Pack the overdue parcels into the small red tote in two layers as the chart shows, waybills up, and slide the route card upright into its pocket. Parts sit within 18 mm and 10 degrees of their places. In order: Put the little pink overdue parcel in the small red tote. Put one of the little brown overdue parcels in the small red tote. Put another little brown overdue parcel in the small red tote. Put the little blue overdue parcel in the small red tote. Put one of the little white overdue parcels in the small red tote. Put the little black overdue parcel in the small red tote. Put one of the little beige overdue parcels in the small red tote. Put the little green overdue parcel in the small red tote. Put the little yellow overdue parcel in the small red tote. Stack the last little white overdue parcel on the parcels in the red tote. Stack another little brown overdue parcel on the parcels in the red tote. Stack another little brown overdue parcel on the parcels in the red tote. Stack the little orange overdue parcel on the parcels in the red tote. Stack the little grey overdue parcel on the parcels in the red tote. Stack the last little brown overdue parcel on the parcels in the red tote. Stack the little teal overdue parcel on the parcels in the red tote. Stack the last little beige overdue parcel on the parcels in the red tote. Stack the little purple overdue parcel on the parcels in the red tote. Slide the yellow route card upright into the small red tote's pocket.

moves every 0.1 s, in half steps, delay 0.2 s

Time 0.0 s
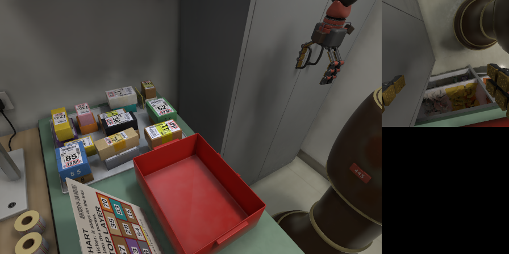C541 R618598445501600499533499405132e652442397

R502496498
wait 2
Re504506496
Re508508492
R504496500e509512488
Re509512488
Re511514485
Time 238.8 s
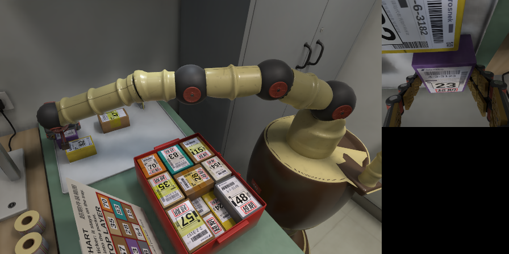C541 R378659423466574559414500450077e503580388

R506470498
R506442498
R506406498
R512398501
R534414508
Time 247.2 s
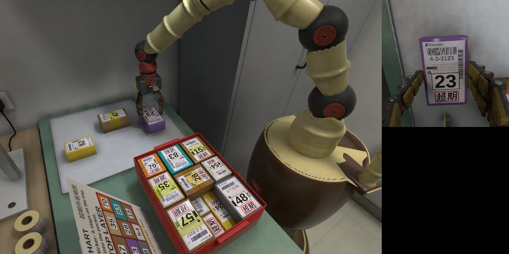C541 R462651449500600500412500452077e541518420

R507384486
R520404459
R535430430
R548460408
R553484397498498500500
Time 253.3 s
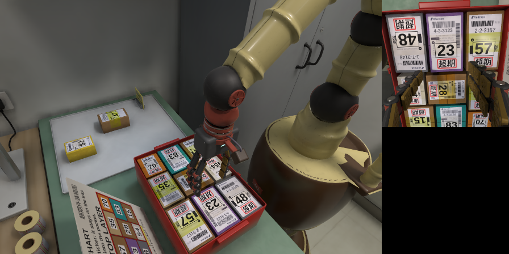C541 R515626345501600499415500447078e588491382

R447502610502500502460
R449500612504500502465
R447500612
R447500610
R445500611
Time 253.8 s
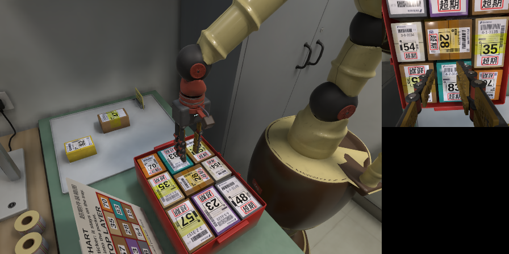C541 R501627372501600499414500448035e582492388

R447500610
R447502610
R447502610502502500500
R447502608
R449500608
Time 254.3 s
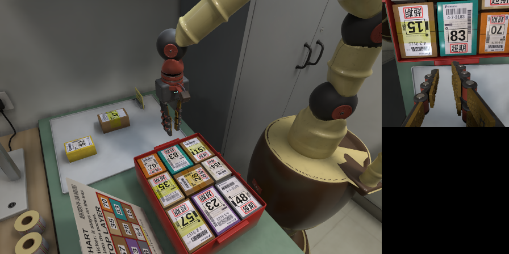C541 R487627400501600499414500448023e573495396

R449500608
R447500608
R447502608
R447502608
R449500606
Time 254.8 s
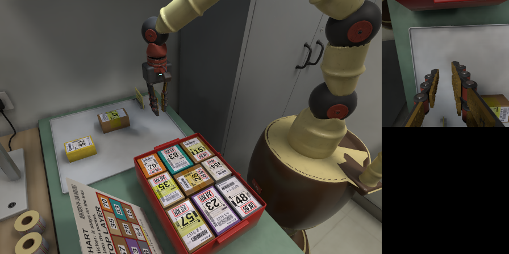C541 R473628427501600499414500449023e560501406

R449500606
R449500606504502502500
R449500606
R449500604
R447500607
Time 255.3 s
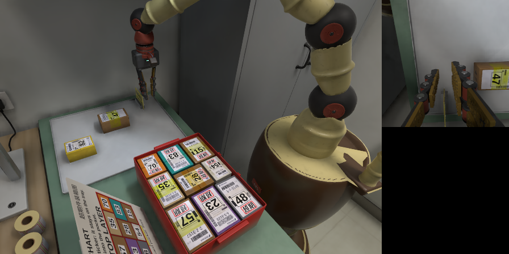C541 R460629455501600499414501450023e548511419

R447500607
R451502602
R456512590
R465526572
R480534543
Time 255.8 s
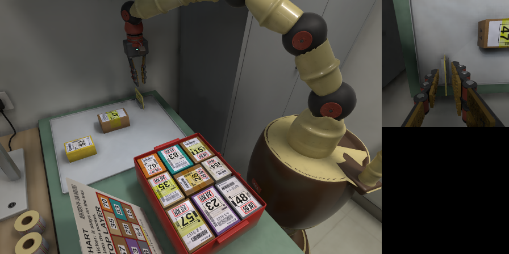C541 R446630482501600499413501450023e535526434

R493534516
R500518502
hold
hold
hold
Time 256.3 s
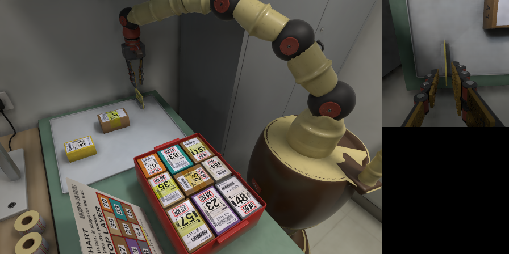C541 R442637490501600500413501450022e530537441

hold
hold
R504496496
R504496494
hold
hold
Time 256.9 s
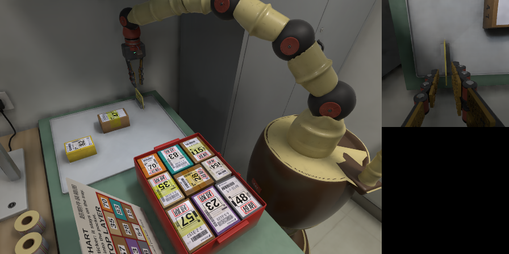C541 R442637490501600500413501450022e530537440

hold
R504516498
R504538498
R506554498500502500500
R504552498500502500477
R504544498
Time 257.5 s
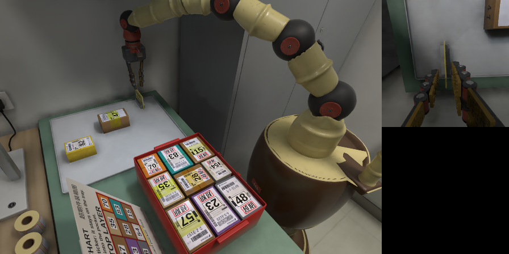C541 R442641489501600500413501450023e529538441

R502534498
R502518500
hold
hold
hold
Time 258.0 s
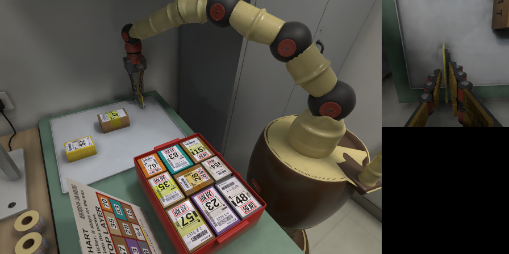C541 R442652489501600500413501451009e527543442

R504496498
hold
R504492498
R504472498
R502446498
